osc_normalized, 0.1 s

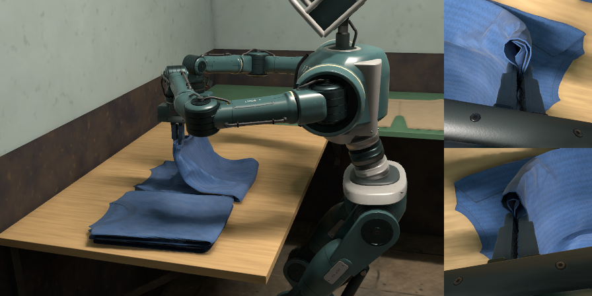R 497 -91 955, 3 0 -100, -100 1 -3, 4. L 502 72 953, 2 0 -100, 100 0 2, 6. Base. Camera -39 1584 1489, 24 -91 -33, -97 -25 -3

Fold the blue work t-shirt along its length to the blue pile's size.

[0.031, 0.001, -0.037, 0.000, 0.010, 0.007, 0.97, 0.024, 0.000, -0.038, 0.000, 0.012, 0.001, 0.87, 0.000, 0.000, 0.000]
